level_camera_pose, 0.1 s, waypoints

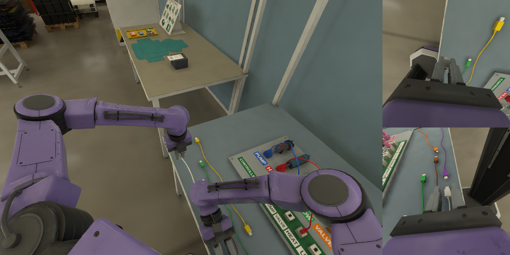R 115 654 51, 36 50 -79, -91 1 -42, 26. L -49 594 398, 0 100 0, 91 0 41, 15. Base. Camera 691, 0 73 68, 100 0 0
R529663263536550421409501458026 L488648350500600500591500541015 B500500500

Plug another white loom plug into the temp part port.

R530669261536550421409500458026 L488648350500600500591500541000
